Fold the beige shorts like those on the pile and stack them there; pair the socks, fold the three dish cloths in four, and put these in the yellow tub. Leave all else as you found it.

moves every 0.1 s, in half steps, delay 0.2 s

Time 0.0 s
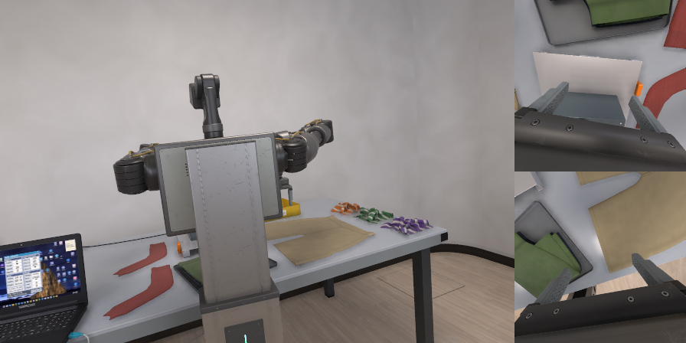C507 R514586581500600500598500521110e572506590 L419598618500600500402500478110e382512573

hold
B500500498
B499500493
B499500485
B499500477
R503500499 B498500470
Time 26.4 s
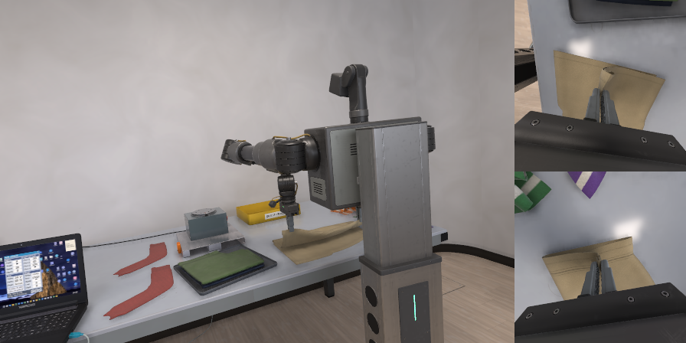C507 R620626623500600500529500404006e673528627 L526614576500600500470500596005e472519583

R507522485 L515550458
R507522485 L514550460
R504522486 L515552463
R506522487 L512550466
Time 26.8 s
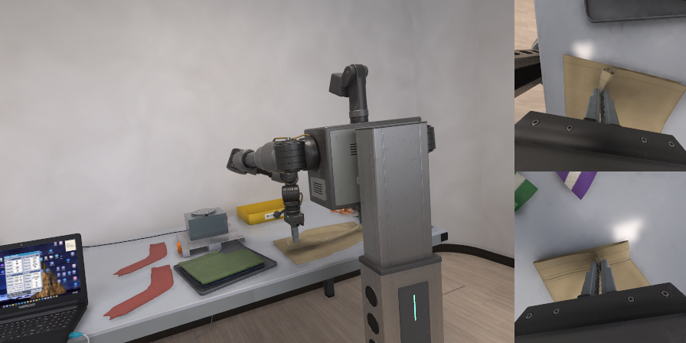C507 R621630619500600500529500404006e673532626 L529624568500600500470500596005e477530586

R504518491 L510540474
R503512493 L507526481
L502514490
R501504498
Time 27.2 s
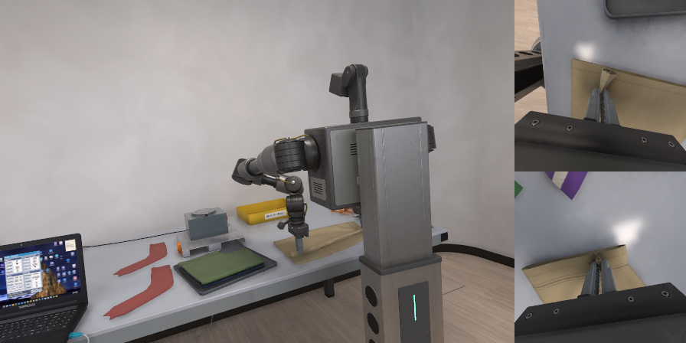C507 R622635617500600500529500404006e674536626 L532635561500600500470500595005e482544586

hold
R501502498500500500500
R501502498
hold
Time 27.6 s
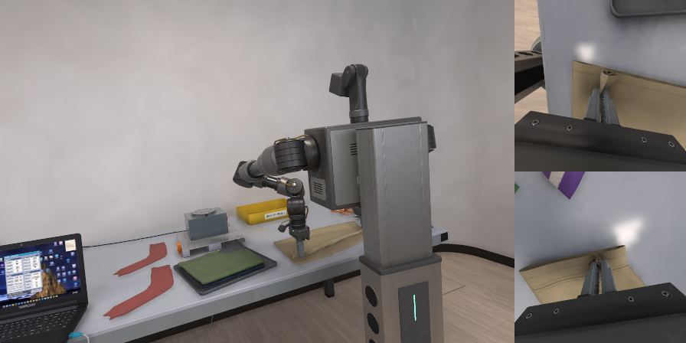C507 R622635617500600500529500404006e674536626 L532636560500600500470500596005e482544586

R502502501500500500540 L500500500499500502540
R501500498500500500540 L501498498499500502540
R502498496500500500540 L502496496500500500540
R503494495500500500540 L503494495500500500540
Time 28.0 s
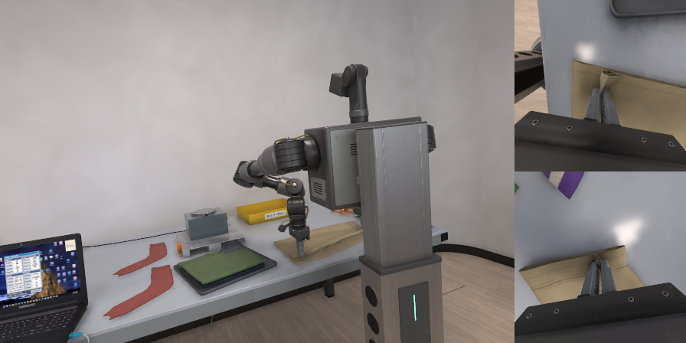C507 R622635617500600500530500404011e674536626 L532636560500600500470500596005e482544586

R503492495500500500538 L501492494500500500540
R501492494 L501492494500500500535
R503492495 L503492495
R502492496 L503494495
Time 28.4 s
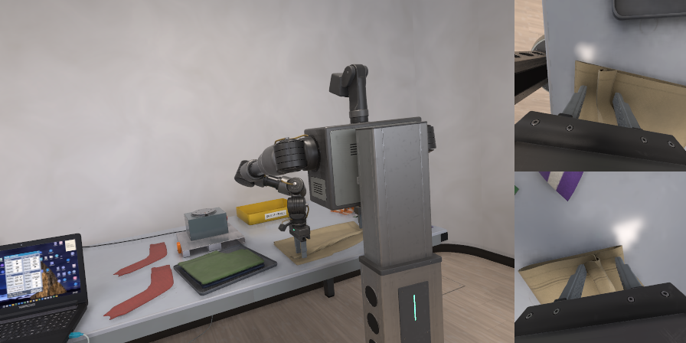C507 R622634616500600500530500404060e675536626 L533634559500600500470500596056e484544587

R502496496 L502496496
hold
hold
hold
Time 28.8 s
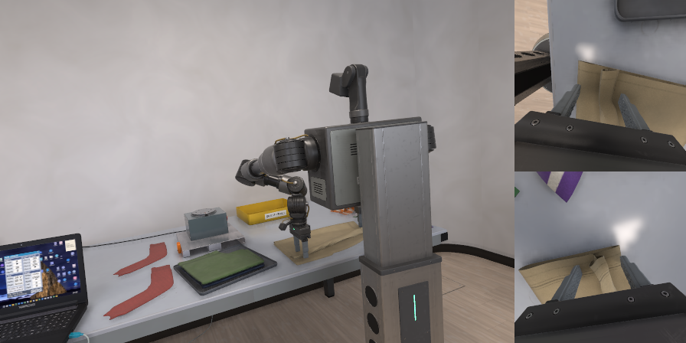C507 R623633615500600500530500404070e675535626 L533633558500600500470500595070e485543588

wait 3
R500496500500502500540 L500496500499502502540
R498484504498508499500 L499486502499508502500
R497472507498516499500 L502472505500516500500
R494466508500524500500 L501466512498526499500e501458507
R491468509500530500500 L502468514498532499500e504448511
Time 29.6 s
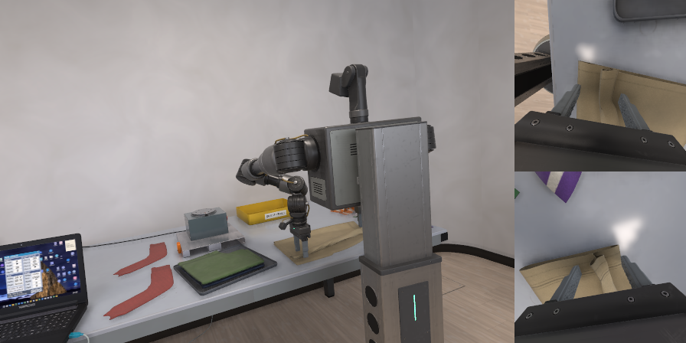C507 R623632615500600500528500404080e675534626 L533632558499600500472500596074e486542589

R485480508500534500500 L504480520500534500500e509450513
R481492507500536500500 L507492523500534500500e506470507
R474500503500536500500 L508500530500536500500e497486501
R469500501500536500500 L509500533500536500500
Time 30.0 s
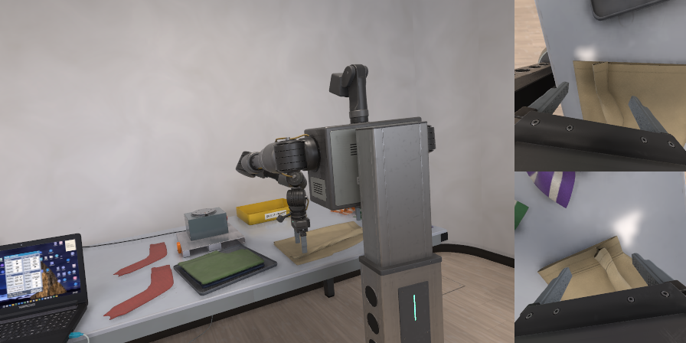C507 R621626617500600500508500400110e674530626 L533626561500600500492500600110e487533591

R463502498500534500500 L510502536500536500500
R461502499500536500500 L512502536500536500500
R457502498500536500500 L514502537500534500500
R455502497500536500500e453500507 L515500540501534498500
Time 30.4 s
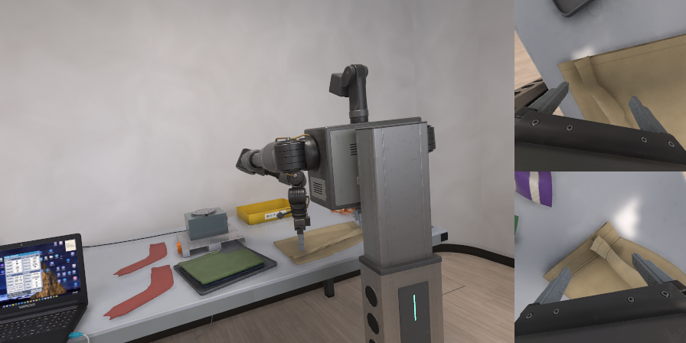C507 R615626617500600500483500401110e669532627 L535626567499600500518501598110e486531591

R455502497500534500500e454502505 L513502539501534498500
R457502498500534500500e454504503 L511504538500536500500
R458502496500534500500e454496503 L512504536500536500500
R462504496500534500500e453488502 L513504535500536500500e501504503
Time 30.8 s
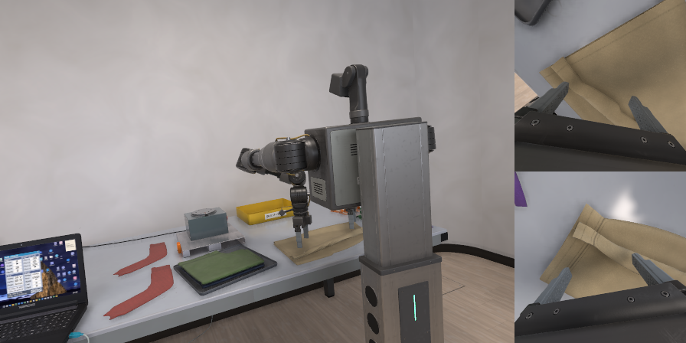C507 R605627617500600499456499410110e658533629 L538627576500600500544501590110e487530591

R466504497500536500500e460492501 L510504531500534500500e500510500
R470504499500536500500 L508506526500534500500e504506502
R474506499500536500500 L505506522501534498500
R482508501500534500500 L503508517500536500500
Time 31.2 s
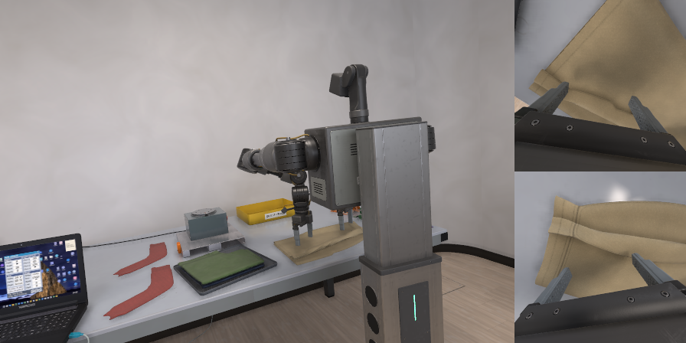C507 R598628616500600499435500424110e649532629 L540628583499600499565501576110e488531591

R490520502500534500500 L501518512500534500500
R494530504500532500500 L501530507500532500500
R497538501500526500500 L498536504501526498500
R499532502500518500500 L497534501500518500500
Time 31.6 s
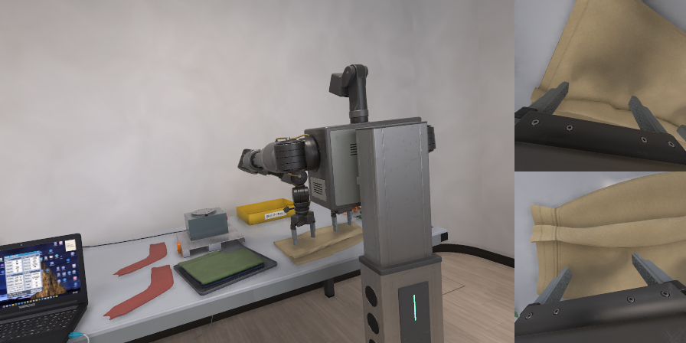C507 R594630616500600499421500439110e647534629 L541630586499600499580501560110e488531592

R500520500 L498520499502508501500
L501508498
R501502498502500501500
L500500500500500500500
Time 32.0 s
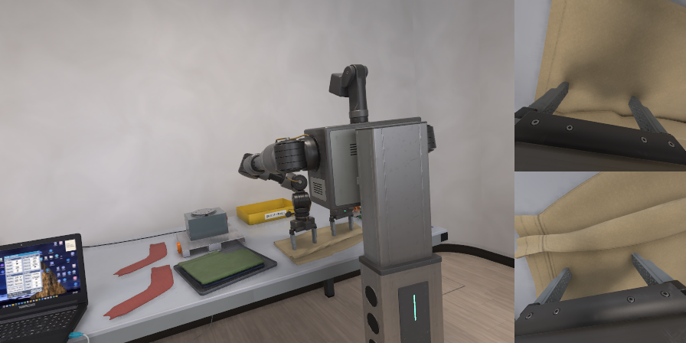C507 R594636617500600499413500451110e647539628 L541636586499600499587501549110e489536591

R500500500
hold
hold
R503500493 L504500495
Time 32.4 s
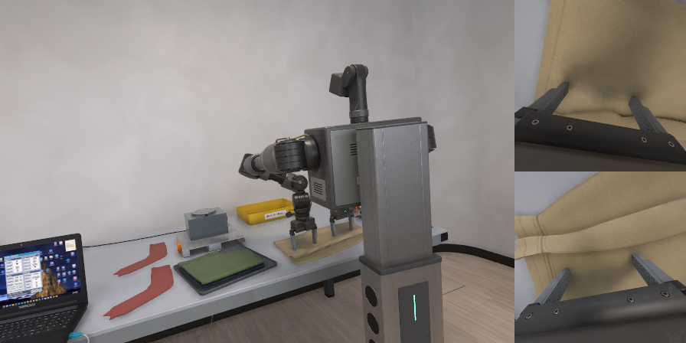C507 R594636616500600500413500451110e647540628 L541636586499600500587501549110e489536591

R508502488 L508500488501500498500
R511502481 L511502481
R514502475 L514502475
R515502472 L515500472
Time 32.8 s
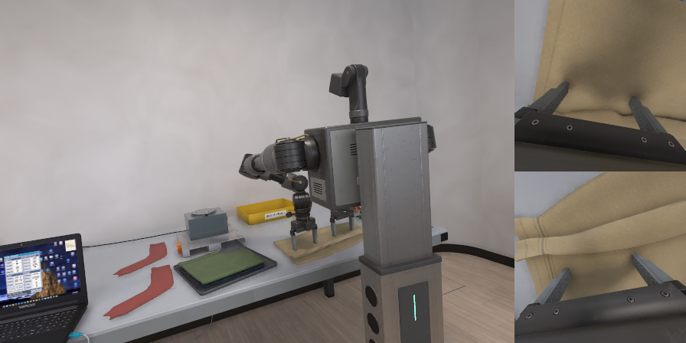C507 R594636615500600500413500451110e647540628 L541636585500600500587500549110e489537591

R517500473 L517500473
R516500474 L514500474
R514500474 L514500474
R514500474 L515498472
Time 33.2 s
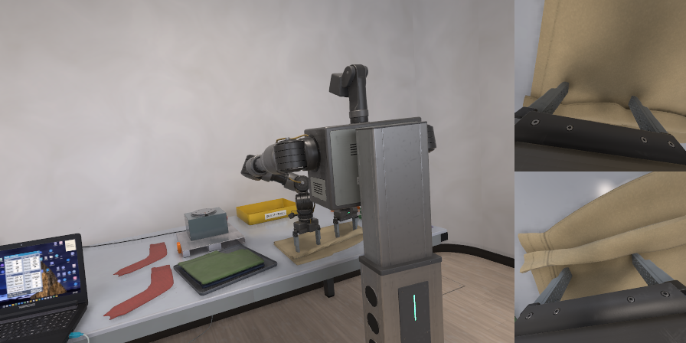C507 R597637610500600500413500451110e649541628 L544637580500600500587500549110e492539592

R515498472 L515498472
R515498472 L515498472
R514498474 L514498475
R512498479 L512498479
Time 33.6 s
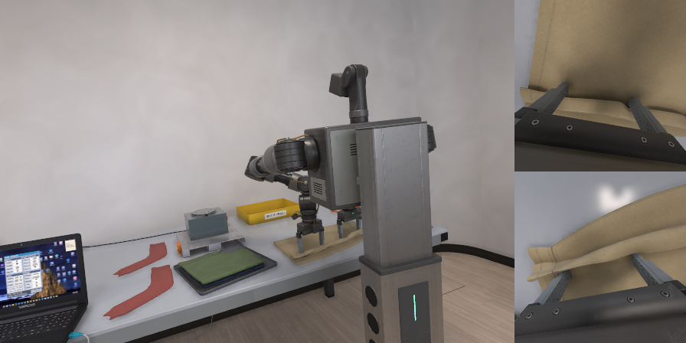C507 R600636605500600500413500451110e651542627 L547636575500600500587500549110e496540593

R509498485 L508498484
L504498491
R502500496
L500500500
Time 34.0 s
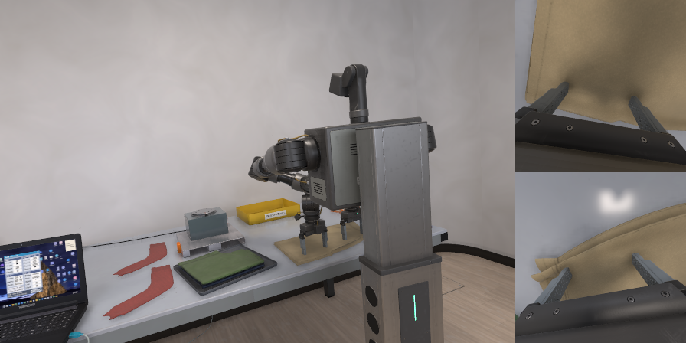C507 R603636601500600500413500451110e652543627 L550636571500600500587500549110e500541594

R500500500501500498500
hold
hold
hold
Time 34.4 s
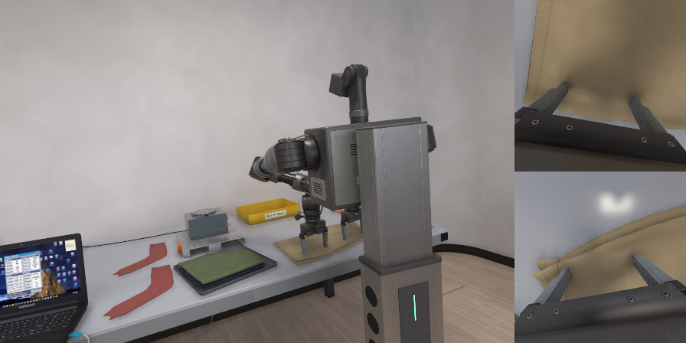C507 R603636600500600500413500451110e651543627 L550636570500600500587500549110e500541594

R500480496500500500460e490468507 L497480505500498500460e497474505
R500460491500500500460e484444510 L496462514500498500460
R500456485500502500460e485448508 L494458528500502500460
R500470476500504500462e485472504 L492468540500504500464
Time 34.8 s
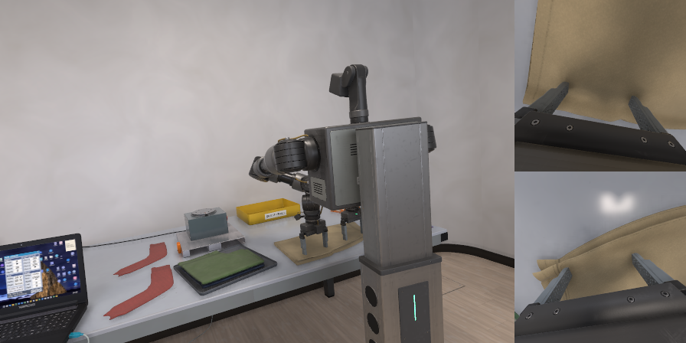C507 R603635600500600500413500451110e650541628 L550635570500600500587500549110e500540594

R500482471500506500500e482490501 L490478559500504500500
R499490469500506500500e477498498 L487486576500506500500
R495494467500508500500e474500499 L486492586500508500500
R494496464498508499500e469502496 L484494596500508500500
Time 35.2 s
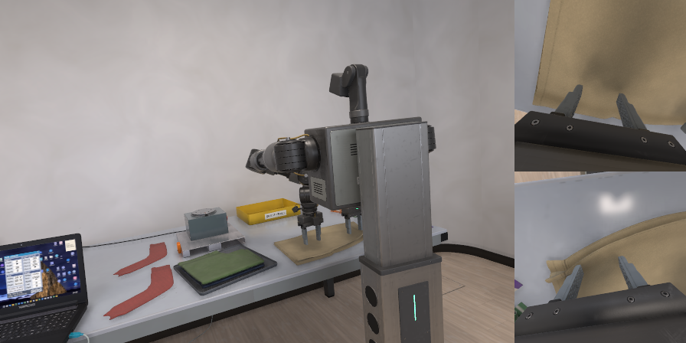C507 R603628596500600501412500453059e647534629 L548628578500600500588500548060e496531595

R492496461498508499500e456492495 L485494599500508500500
R489498462500506500500e449484496 L488496596501506498500
R486498465500506500500e447482495 L492496593503506499500
R484498468500508500500e455498492 L494498583502508501500
